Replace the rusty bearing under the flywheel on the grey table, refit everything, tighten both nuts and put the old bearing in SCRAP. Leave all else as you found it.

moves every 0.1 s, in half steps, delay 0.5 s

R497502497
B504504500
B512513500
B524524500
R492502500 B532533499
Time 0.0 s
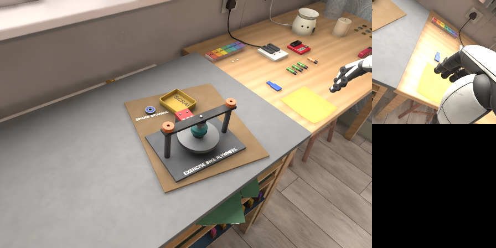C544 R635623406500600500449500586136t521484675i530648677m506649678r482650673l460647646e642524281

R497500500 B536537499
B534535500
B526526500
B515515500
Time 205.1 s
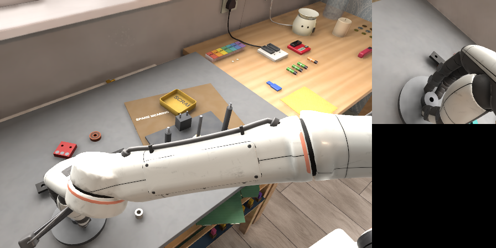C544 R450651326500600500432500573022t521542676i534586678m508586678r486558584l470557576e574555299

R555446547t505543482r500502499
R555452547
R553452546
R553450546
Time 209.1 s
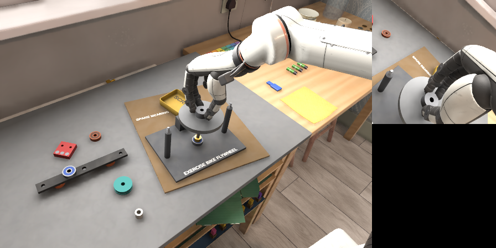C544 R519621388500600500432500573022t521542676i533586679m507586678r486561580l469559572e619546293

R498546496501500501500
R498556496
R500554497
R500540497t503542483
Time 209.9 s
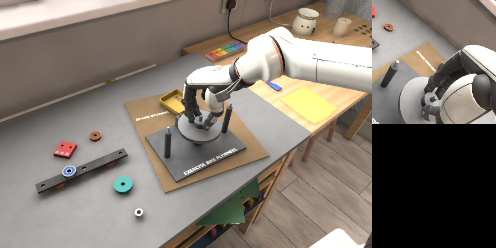C544 R519634388500600500432500573022t521542676i533586679m507586678r486561580l469559572e617545294

hold
R498504496t502532489i497481493m501483493
Rt501511497i499494498m501494498
R498504496501498499500t500499500i500501500m500501500
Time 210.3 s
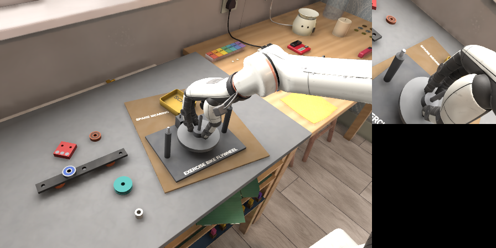C544 R519640388500600500432500573022t520542676i533586678m507586678r486561580l469559572e616545295

R498502496t500499500i500502500m499501500
R500490494t500499500i500502500m499502500
R498474496t500499500i500502500m499502500
R498446496t500496499i499507499m500506499r500499502l500499502
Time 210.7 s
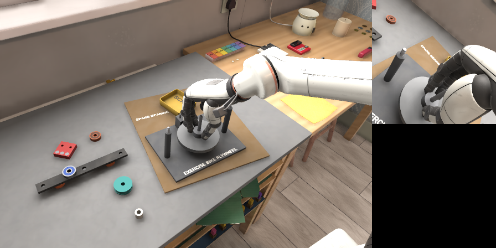C544 R519640388499600500432499573023t520542676i533586678m508587679r486561580l469559572e616545295

R498424496t501491500i500512500m501511500r500500505l500500504
R497414494t501487500i500516499m502515499r500498505l500499505
R490420493499500499500t501485501i501517500m502517500r500497509l501497508
R470440492499496499500i500513500m501513500
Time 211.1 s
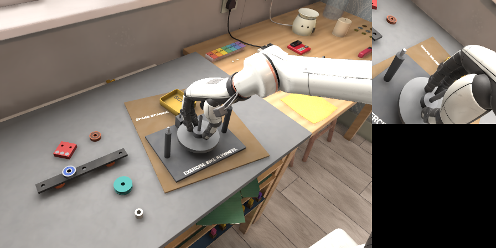C544 R519638388500600501431499572028t520539676i533588679m507589679r486561580l469559572e617545295

R447468490499492499500i500507500r500499507l501500504
R422492488499486499500r500500503l501500502
R404504486500484500500r500500503l501500502
R397510485501482501500
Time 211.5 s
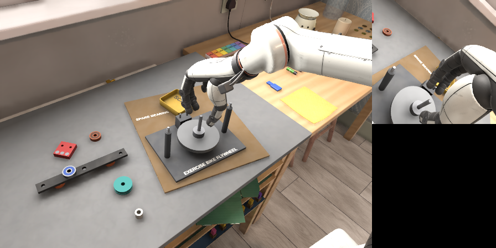C544 R519620388499600501431499573057t521527676i533605678m508604678r486559586l469557578e619546292

R394512482500482503500
R396518484500482503500
R399526484500482503500
R402536483500480503500
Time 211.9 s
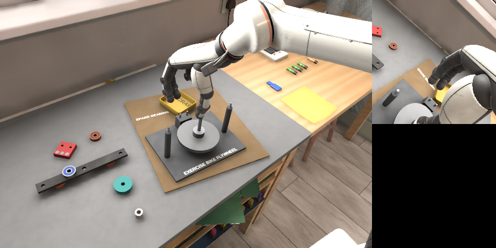C544 R503616386501600500425501566070t521520677i533612678m509612678r486557593l470556583e611545300

R403544485500480503500
R404548486500482503500
R404548486500482503500
R406548485500482503500
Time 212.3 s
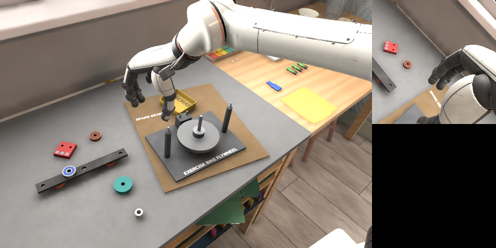C544 R481620383501600500417501555070t521520677i533612678m509612678r486557594l470556584e597548309

R406548487502482504500
R406550487502482504500
R406548487500482503500
R410546486499484504500
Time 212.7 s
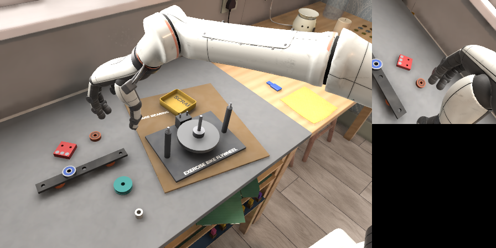C544 R460629381502600500409502542070t521520677i533612678m509612678r486557594l470556584e580554317

R422542488499486504500
R443530491502490504500
R464520495502494504500
R484508496
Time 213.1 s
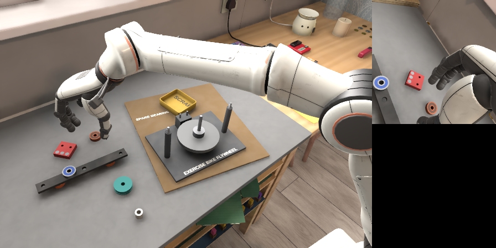C544 R440639378502600500404502529070t521520677i533612678m509612678r486557594l470556584e564566323

hold
hold
R500502497
R498504496500500500500t501503500i500498500m500497500
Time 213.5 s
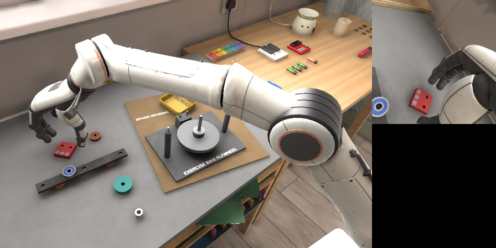C544 R427645376501600500402501521070t521520677i533612678m509612678r486557594l470556584e553577327

R498510496500498500500t501506500i500495500m500495500
R500520497500496500500m500495500
R501534499500496500500t500505500i500495500m500495500
R501540499500496500500t500504500i500496500m500495500
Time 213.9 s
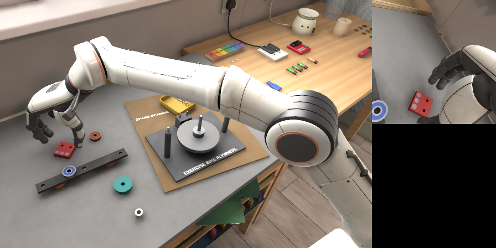C544 R427646377500600500402500521070t521520677i533612678m509612678r486557594l470556584e553577327

R500534497500496500500t500504500i500496500m500495500
R500520497t500504500i500496500m500495500
R500510497t500505500i500496500m500495500
Rt499505500i500496500m500495500
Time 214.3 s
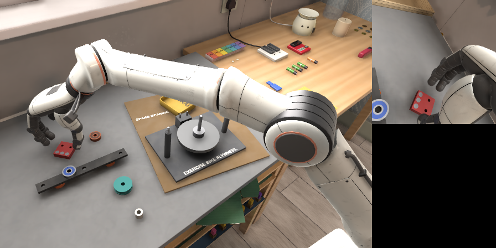C544 R427649377500600500402500519059t522526677i533607678m509606678r486557594l470556584e553577327

Rt499505500i500496501m500495500
Rt500506499i500496500m500495499
Rt500501500i500495500m500499500
Ri500494500
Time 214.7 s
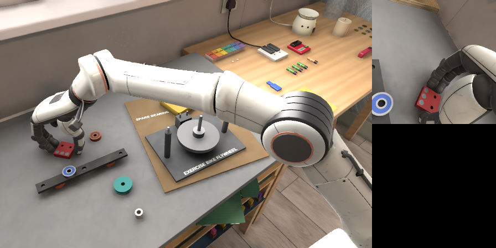C544 R426654376500600500401500517049t522530677i533602678m508600678r486557594l470556584e552578328

Rt500505499i500498499m500498499
Rt500512498i500497499m500495498r500500497l500500498
R500504497t501518496i499494498m500492497r500500496l501500496
Rt501519496r500500496
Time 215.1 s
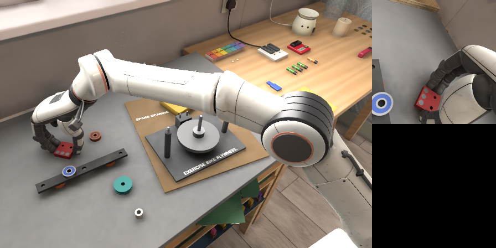C544 R427654377500600500401500517043t522533677i533597678m508596678r486557594l470556584e552578328

R500502497i499492498m500491497r500500496l501501496
R500490497r500500496l501501497
R504476498r500500496l501501497
R520462505500496500500r500501496l500501497
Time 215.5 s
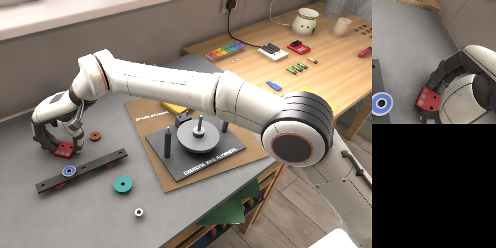C544 R427654377500600500401500517041t521534677i534596678m509596678r486557591l470556582e552578328

R542460511500488500500
R567468518500482500500r499501496l500501497
R589474524500478500500
R598478529499474499500t502517496r499501497l500501497
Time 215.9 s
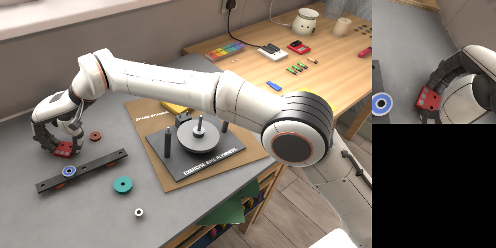C544 R427652377500600500401500517040t521534677i534596678m509596678r486557587l470557578e553578328

R602478531499472499500
R602478531499472499500r500502498
R603476529500474497500
R603478529500474497500
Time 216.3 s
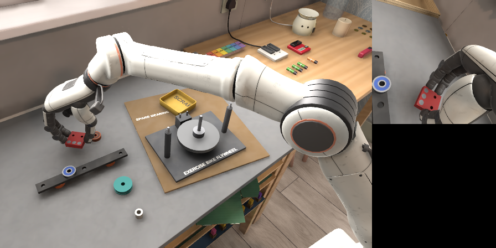C544 R440644381499600501400499505040t521534677i534596678m509596678r486558582l470558574e562569328

R602478531498474496500r499502499
R600478529498474496500
R602478531498474496500
R603482529498474496500
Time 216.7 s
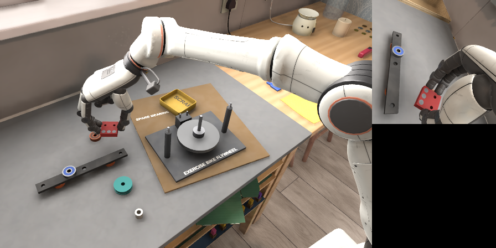C544 R462639388498600501401499485040t522535677i534596678m509596678r486560580l469559572e575561330

R600486529498472496500
R592494527498474496500
R582500526498478496500
R556508516498486496500
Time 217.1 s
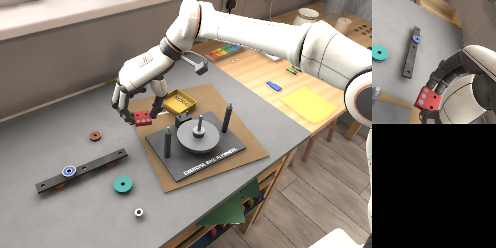C544 R485634395498600501406499466040t522535677i534596678m509596678r485561580l469559572e584558331

R531514507498492496500
R513514501
hold
hold
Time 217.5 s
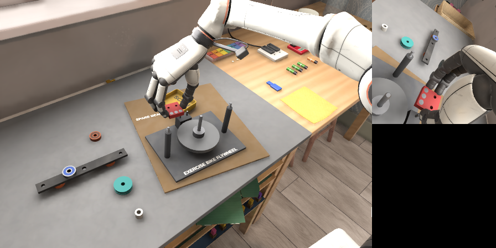C544 R505632402498600501414499449040t522535677i534596678m509596678r485561580l469559572e589557334

hold
R500504497501498499500
R501508499501496499500
R501510499
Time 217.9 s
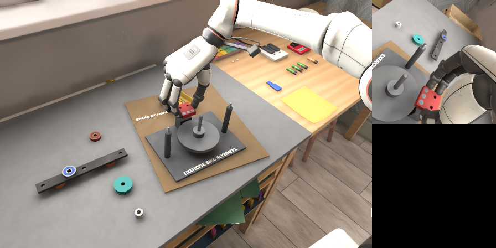C544 R509634403499600500416499446040t522535677i534596678m509596678r485561580l469559572e590558336

R501512499500498500500
R501512496
R501512496
R498510496
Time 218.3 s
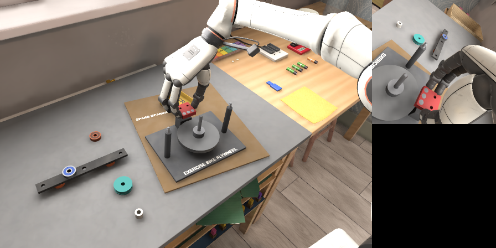C544 R509634403500600500417500445040t522535677i534596678m509596678r485561580l469559572e589558336

R500512497
R500514497
R500512497
R498512496
